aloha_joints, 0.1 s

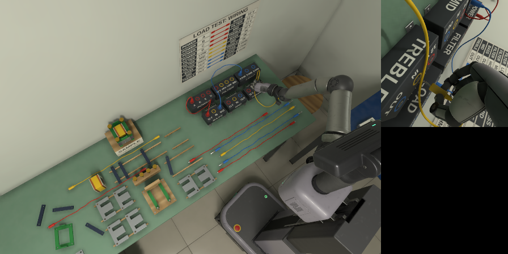R joints 119 56 5 96 -51 38 -82, 560 -385 82, 71 -53 -47, 60 80 0, 2, tips 16 28 90, 16 47 91, 5 37 53, -8 36 47. Torso joints 797. Base. Camera 232 446 1329, 28 -28 -92, -69 -72 1
[2.081, 0.978, 0.090, 1.680, -0.896, 0.664, -1.434, 0.02, 0.016, 0.028, 0.090, 0.016, 0.047, 0.091, 0.005, 0.037, 0.053, -0.008, 0.036, 0.047, 0.797, 0.000, 0.000, 0.000]

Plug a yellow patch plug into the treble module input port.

[2.073, 0.949, 0.080, 1.679, -0.851, 0.677, -1.482, 0.00, 0.017, 0.032, 0.089, 0.016, 0.043, 0.089, 0.005, 0.037, 0.053, -0.008, 0.036, 0.047, 0.797, 0.000, 0.000, 0.000]
